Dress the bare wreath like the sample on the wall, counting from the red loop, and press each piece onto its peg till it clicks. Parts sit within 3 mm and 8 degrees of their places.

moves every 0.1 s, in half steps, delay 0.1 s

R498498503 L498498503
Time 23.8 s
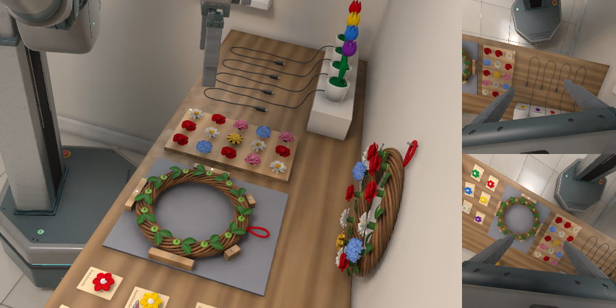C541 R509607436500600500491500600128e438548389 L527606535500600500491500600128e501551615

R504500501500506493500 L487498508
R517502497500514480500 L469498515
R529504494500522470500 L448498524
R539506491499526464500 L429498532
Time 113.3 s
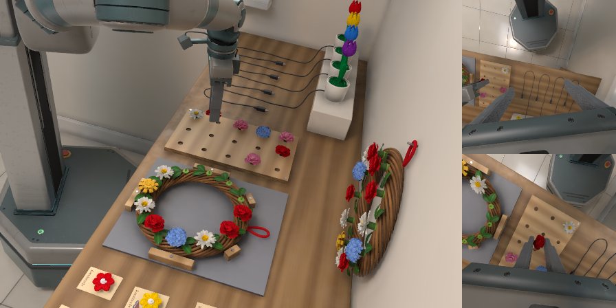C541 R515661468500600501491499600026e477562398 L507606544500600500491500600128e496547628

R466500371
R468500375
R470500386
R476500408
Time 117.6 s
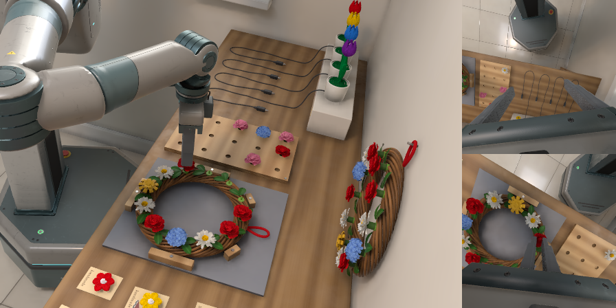C541 R502667432500600500491500600014e440596374 L507606544500600500491500600128e496547628

hold
hold
hold
R500494503
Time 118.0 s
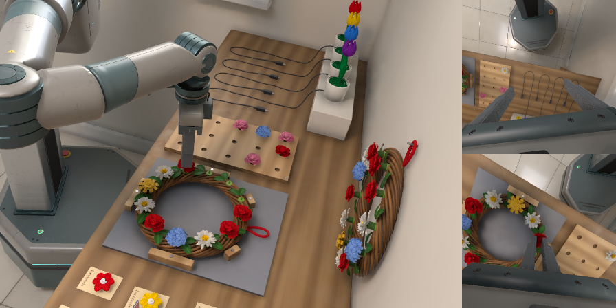C541 R502667432500600500491500600014e440596374 L506606545500600500491500600128e496547628

R507476510500500500536e518478506
R533468536e555426520
R559468565e597380544
R579480588500500500500e629362567
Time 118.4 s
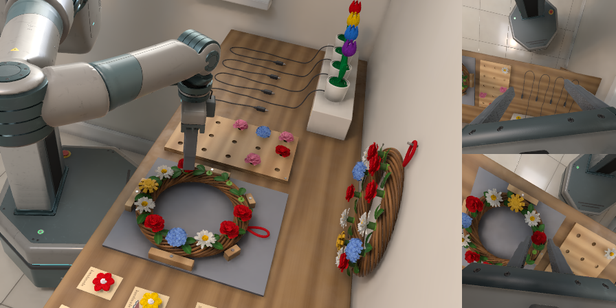C541 R504665433500600500491500600050e443592375 L507606544500600500491500600128e496547628

R590490598e639374584
R594498601
R594500601
R594500601
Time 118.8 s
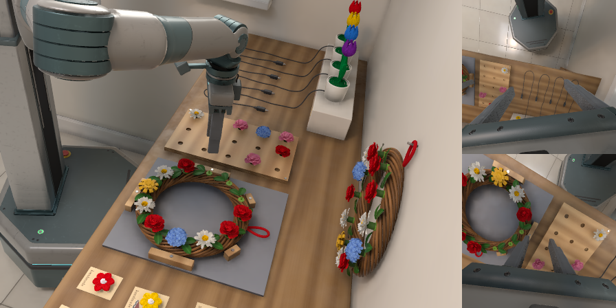C541 R518663448499600499491501600050e465571387 L507606545500600500491500600128e496547628

R594500601
R594502601
R593508600
R587514594e595504594
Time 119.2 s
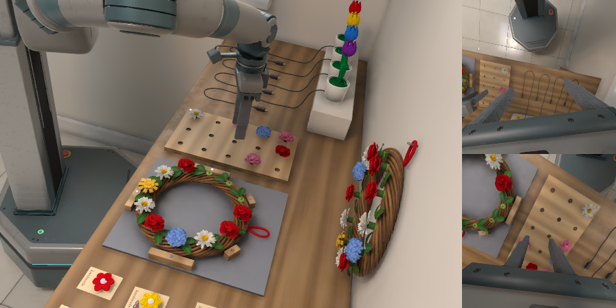C541 R535664466499600499491501600050e489561409 L507606544500600500491500600128e496547628

R579520585
R565520567
R546518549
R526510532
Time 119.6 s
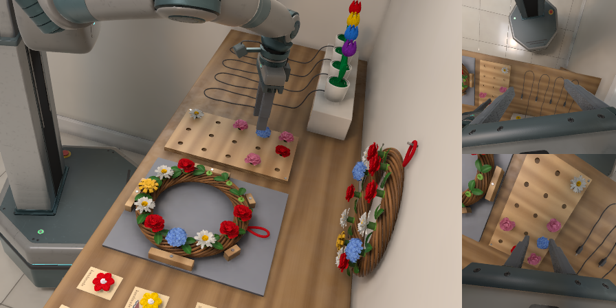C541 R547667477499600499491501600050e499562419 L507606544500600500491500600128e496547628

R511504515
hold
hold
hold
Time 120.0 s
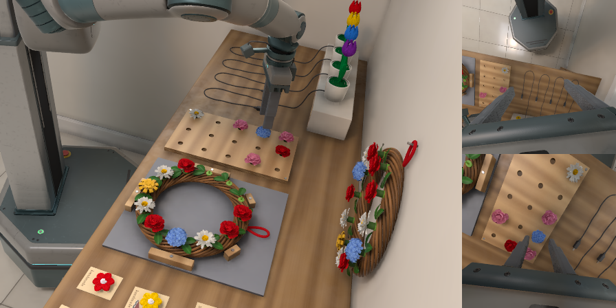C541 R551669481500600500491500600050e502563423 L507606544500600500491500600128e496547628

R498516499
R500534497
R500548497
R500548500
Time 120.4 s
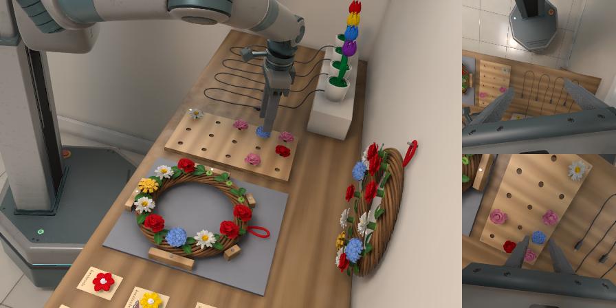C541 R551673481500600500491500600050e503565423 L507606544500600500491500600128e496547628

R499538502
R499526502
R497512500
hold
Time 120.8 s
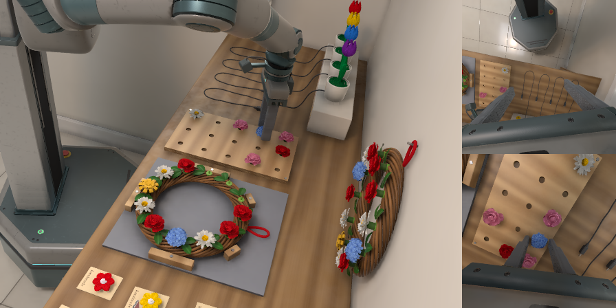C541 R551678481500600500491500600050e504567424 L507606544500600500491500600128e496547628

hold
R499500502500500500474
hold
hold
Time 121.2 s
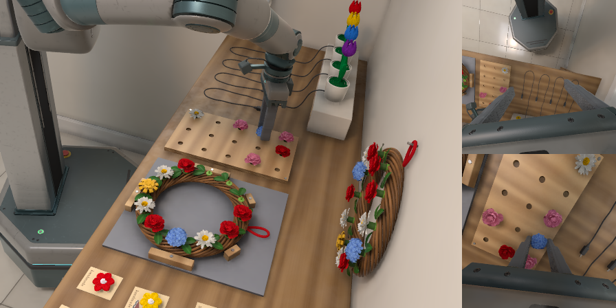C541 R551679481500600500491500600039e505568424 L507606544500600500491500600128e496547628

hold
R496496502
R496482502
R497464500
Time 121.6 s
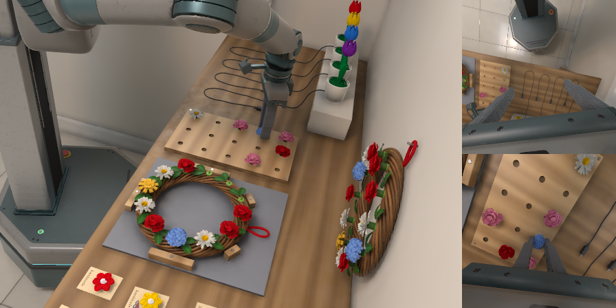C541 R551678481500600500491500600027e504568424 L507606544500600500491500600128e496547628

R495436496
R488416486
R471414462e451472452
R454426434e433480429
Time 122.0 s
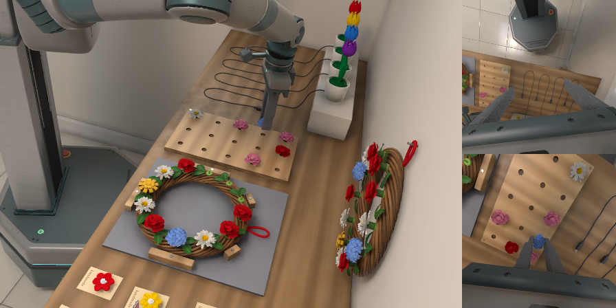C541 R549667478500600500491500600026e499562420 L507606544500600500491500600128e496547628

R440452409
R432474396
R429490391
R427496390
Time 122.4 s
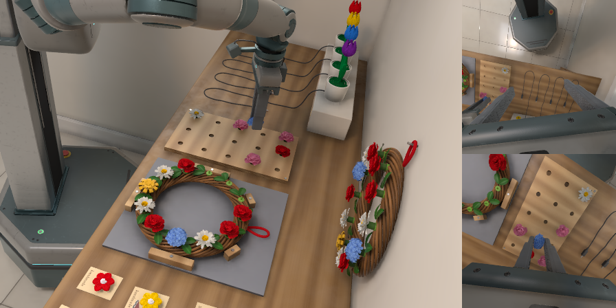C541 R541661465500600500491500600026e489561409 L507606544500600500491500600128e496547628

R426498388
R427498390
R431498395e395560416
R437498404
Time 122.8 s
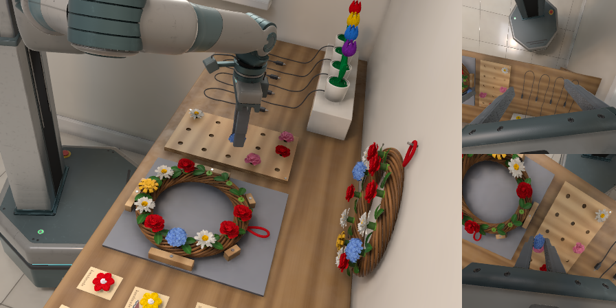C541 R529661446500600500491500600026e472567393 L507606544500600500491500600128e496547628

R448500422
R460500443
R475498467
hold
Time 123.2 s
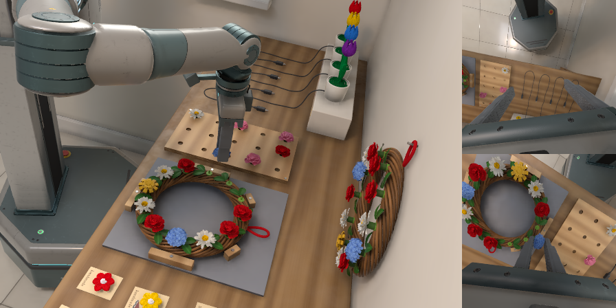C541 R521662433500600500491500600026e455578381 L507606544500600500491500600128e496547628

hold
hold
hold
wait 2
R481516499
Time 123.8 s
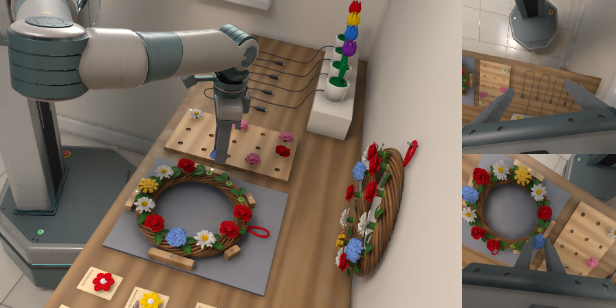C541 R520661432500600500491500600026e455578381 L507606544500600500491500600128e496547628

R467534498
R467542498
R478538499
R490530500
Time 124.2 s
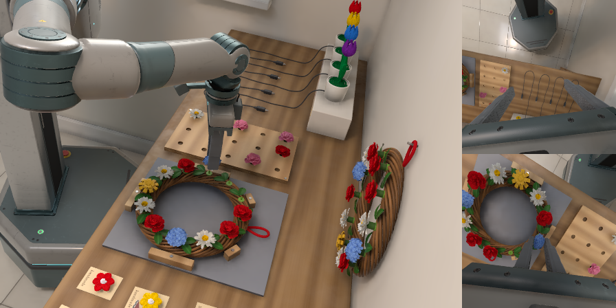C541 R516667432500600500491500600026e452582379 L507606544500600500491500600128e496547628

R496522502
hold
R497506500
hold
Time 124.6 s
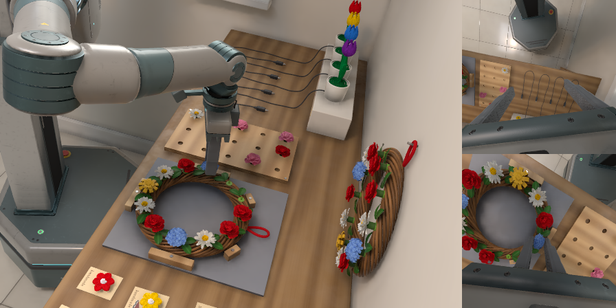C541 R516670432500600500491500600026e452583379 L507606544500600500491500600128e496547628

hold
hold
R496502502500500500524
hold
hold
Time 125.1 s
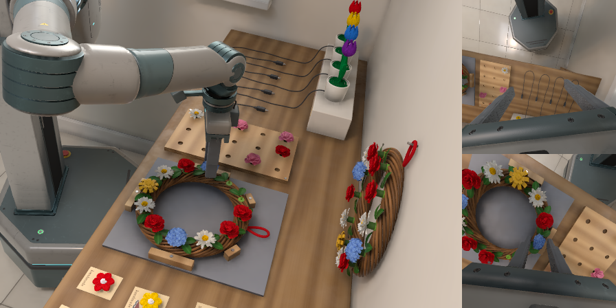C541 R516671432500600500491500600051e452583379 L507606544500600500491500600128e496547628

hold
R499484502
R499462502
R499452502
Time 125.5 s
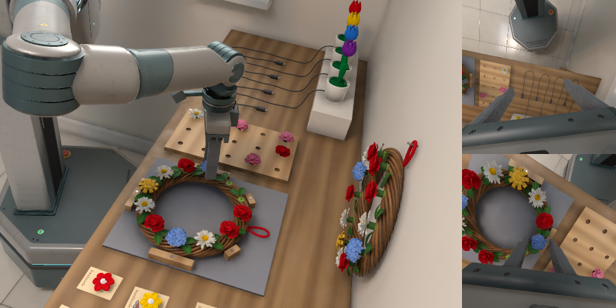C541 R516669432500600500491500600050e452583379 L507606544500600500491500600128e496547628

R499456502
R497472500
hold
hold
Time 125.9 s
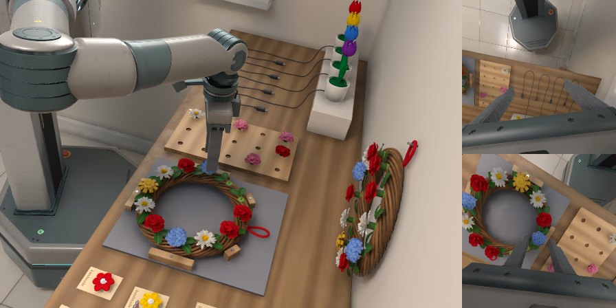C541 R516664432500600500491500600050e451582379 L507606544500600500491500600128e496547628

hold
R498496503500500500464
hold
hold
hold
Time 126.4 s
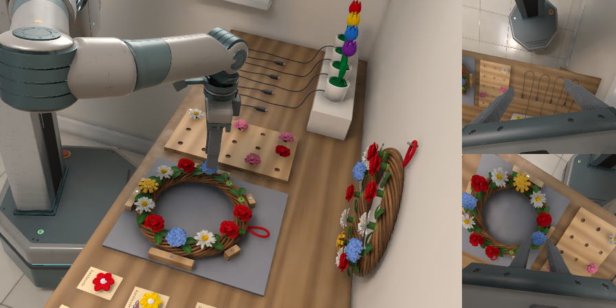C541 R516663432500600500491500600014e451582379 L507606544500600500491500600128e496547628

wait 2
R497504500
R497516500
R497526500
R499530502
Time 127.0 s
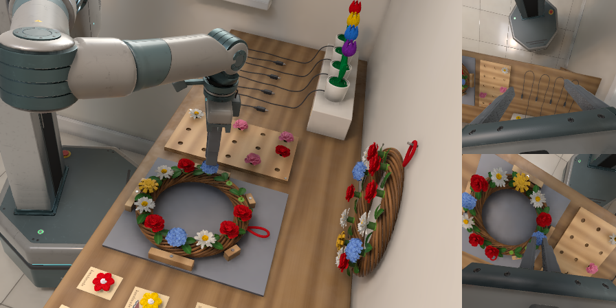C541 R516664432500600500491500600014e451582379 L507606544500600500491500600128e496547628

R499526502
hold
hold
hold
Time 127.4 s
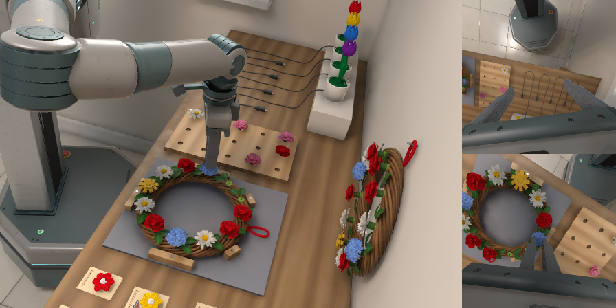C541 R516667432500600499491501600014e452582379 L506606545500600500491500600128e496547628

R497496508
R493478522502500501536e508494503
R488472561e528470516
R480474599
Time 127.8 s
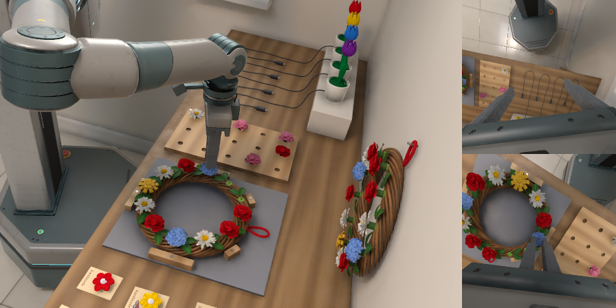C541 R516666433500600500491500600041e453581380 L507606544500600500491500600128e496547628

R474484627
R472494640
R471500645501500498500
R471502645e607432591
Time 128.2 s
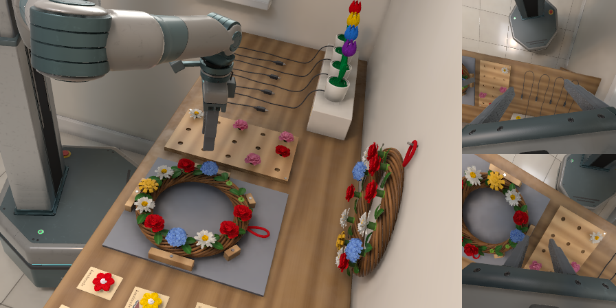C541 R513663450500600499491501600050e463571386 L507606545500600500491500600128e496547628

R468506645e612442602
R469508644e612450612
R472514636e608462616
R475520625e599476615
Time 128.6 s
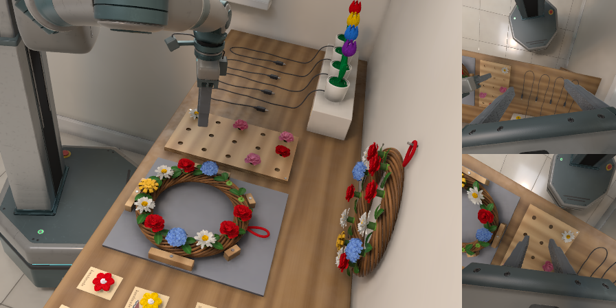C541 R508664473500600499491501600050e481560403 L507606544500600500491500600128e496547628

R478524601
R483522574
R490514545
R493506522
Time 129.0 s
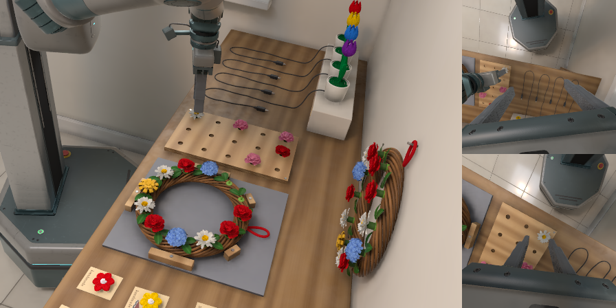C541 R505668491500600499491501600050e495556420 L507606545500600500491500600128e496547628

hold
hold
hold
R500516500
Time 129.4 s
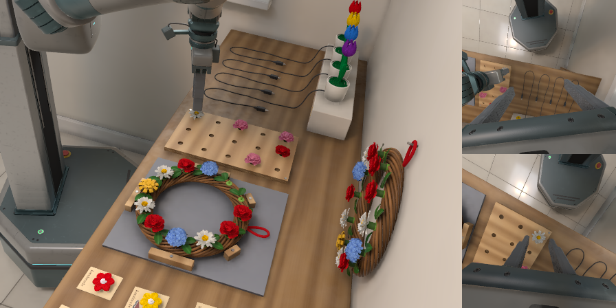C541 R504669494500600500491500600050e497556422 L507606544500600500491500600128e496547628

R500534500
R500546500
R499548502
R499538502
